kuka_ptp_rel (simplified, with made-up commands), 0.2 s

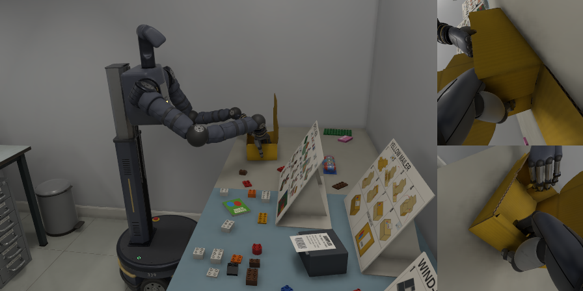R joints 58 29 -63 74 83 -65 -60, 602 -102 34, 17 -7 -98, 2 100 -6, 7, tips 16 38 123, 24 60 124, 3 60 123, -12 60 120, -28 62 109. L joints 19 24 -25 97 52 -41 -93, 618 120 46, 85 -1 -52, 0 100 -1, 0, tips 13 -46 121, 20 -57 125, 4 -57 125, -12 -56 122, -28 -54 109. Torso joints 683. Base. Camera 550 -1775 726, -9 93 -36, 100 8 -5

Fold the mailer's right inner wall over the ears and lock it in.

R: PTP_REL {A1 -0.07, A2 -0.07, A3 0.00, A4 -0.19, A5 0.00, A6 0.07, A7 -0.17}
R: GRIP(0.5)
R: SET_thumb({thumb_x -0.2, thumb_y -2.0, thumb_z 2.2})
R: SET_index({index_x 0.2, index_y 1.6, index_z 0.7})
R: SET_middle({middle_x 0.2, middle_y 1.2, middle_z 0.1})
